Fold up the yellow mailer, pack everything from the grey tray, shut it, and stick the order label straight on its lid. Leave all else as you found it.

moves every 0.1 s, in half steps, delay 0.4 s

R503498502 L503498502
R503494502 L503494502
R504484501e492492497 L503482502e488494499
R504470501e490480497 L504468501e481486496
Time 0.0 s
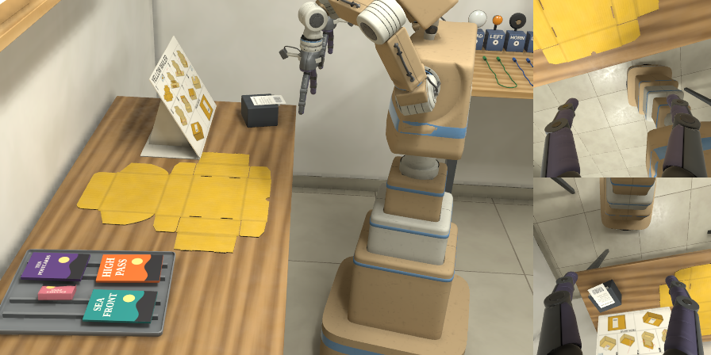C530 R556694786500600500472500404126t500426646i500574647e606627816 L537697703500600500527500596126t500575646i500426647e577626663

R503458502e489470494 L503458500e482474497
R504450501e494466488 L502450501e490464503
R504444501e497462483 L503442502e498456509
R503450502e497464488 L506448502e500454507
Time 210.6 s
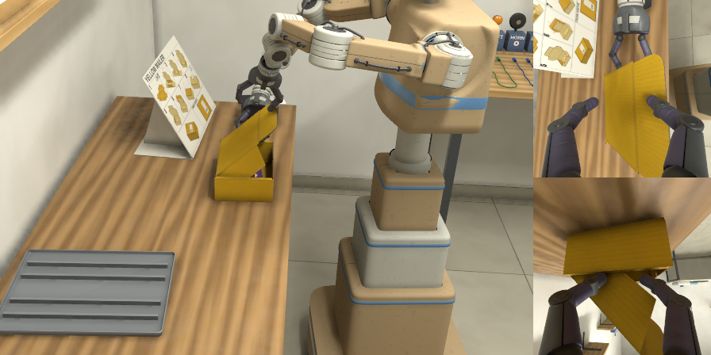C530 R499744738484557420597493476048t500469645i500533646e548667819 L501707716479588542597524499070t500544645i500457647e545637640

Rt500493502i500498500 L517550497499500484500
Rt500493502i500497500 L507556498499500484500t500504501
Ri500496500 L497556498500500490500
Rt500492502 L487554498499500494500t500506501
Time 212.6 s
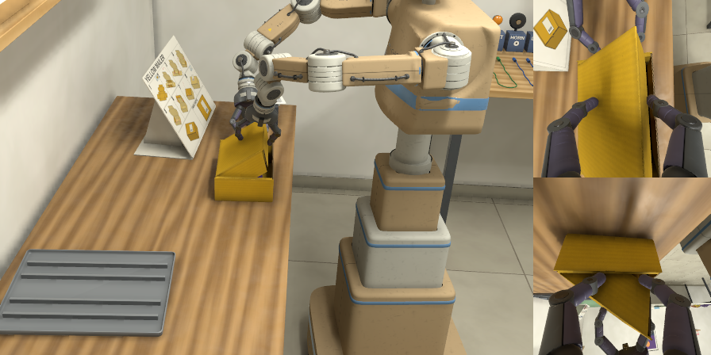C530 R498743740511575435599494509048t500468646i500532646e540658802 L502735715486589543599516499070t500543646i500457647e544654645

Rt500488502 L498508499500500507500t500497500
L501518498499500514500
L506522499
L508522499500498500500
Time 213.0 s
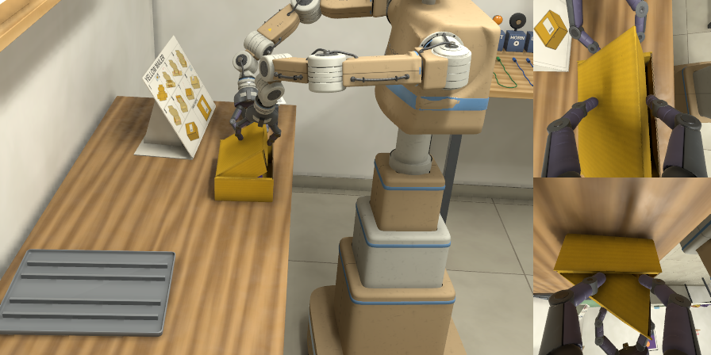C530 R498743740511575435599494509048t500467646i500532646e540658802 L502735715486589543599516499069t500542646i500456647e544654644

L514520498499500492500t500498500
L524516498500500487500i500502501e500502507
R507506508503506492500 L524514498500500483500t500495500i500509501
R509490514502512491500 L516510499500500480500t500493499i500516500
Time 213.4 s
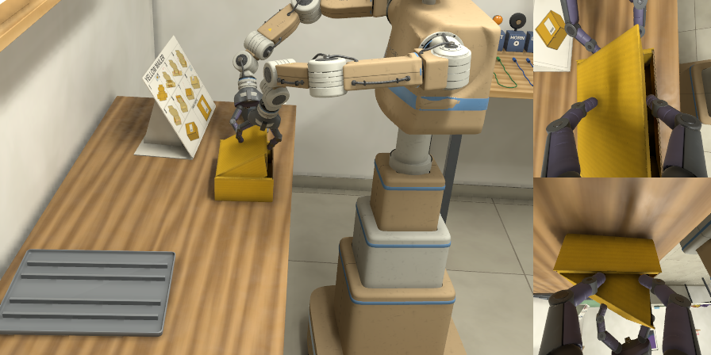C530 R498743740511575435599494509049t500467646i500532646e540658802 L502738715480588542597522499071t500543646i500455646e544657643

R511480526497528488500 L513508500498500479500
R515470531490546483500t500504499e530498584 L514502501500500480500t500494499i500517500
R518468536489556482500t500509499 L517504500500500480500t500493499i500517500
R518470536489558482500t500509498 L518506499500500483500t500492499i500516499
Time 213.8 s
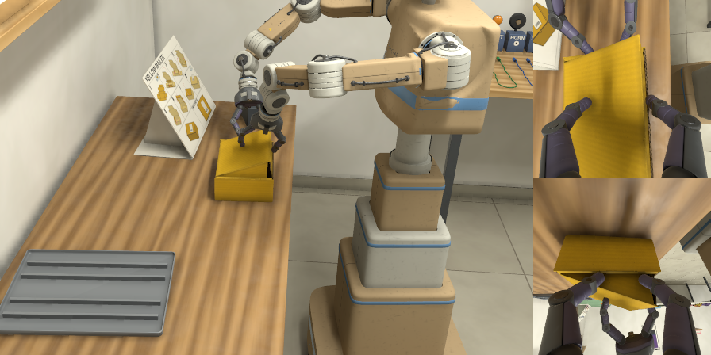C530 R499743742510575435599491505058t500458648i500532646e540656805 L506741715489590542599512499076t500542646i500449646e544658644

R515472536486560482500 L518508499501500486500t500504501i500501501
R513472532486560482500 L518508496500500487500t500509501i500495501
R515472531486560482500t500501500 L514506495500500490500i500492501
R515472531486560482500 Li500493500
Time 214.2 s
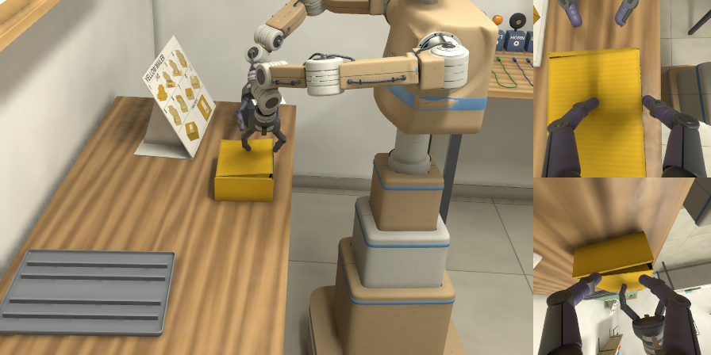C530 R501737749492570429592478468052t500464647i500533646e549656825 L508742715500591542600500499056t500535645i500462646e544658648

R513476527489550484500
R509482519491538488500
R506488509495524494500
R503494502
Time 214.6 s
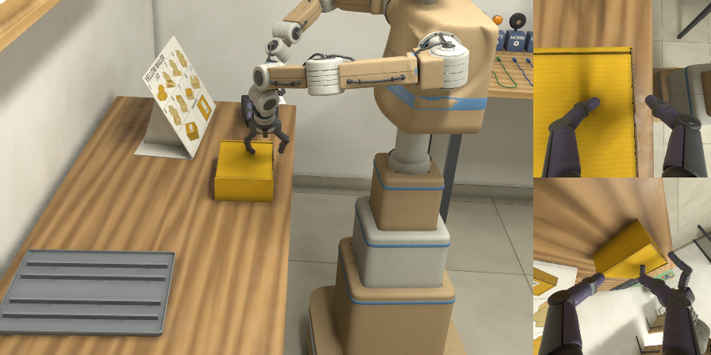C530 R503732756471565430569464438050t500466646i500533646e558657836 L510744715506590543600493499068t500543646i500458647e545659650

hold
hold
hold
hold
